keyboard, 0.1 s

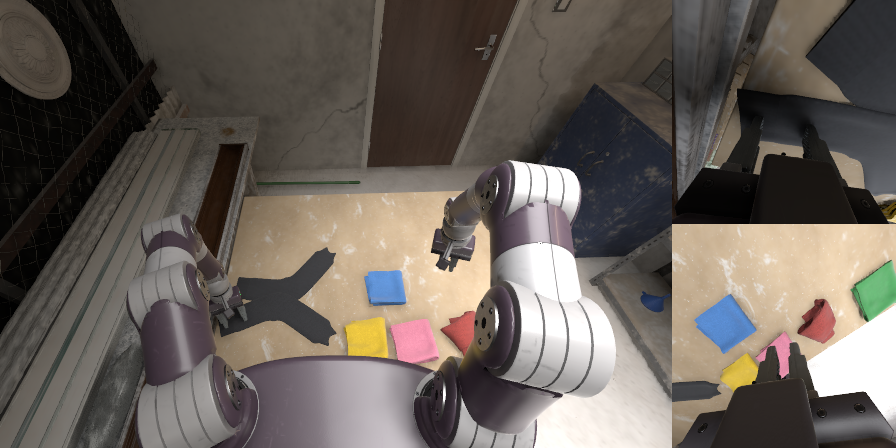R 308 702 406, 14 99 -2, 92 -14 -36, 16. L -335 945 339, 10 96 -25, 93 0 38, 52. Base. Head 0 52. Camera 1783, 0 79 62, 100 0 0

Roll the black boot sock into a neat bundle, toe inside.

L> d1 x10
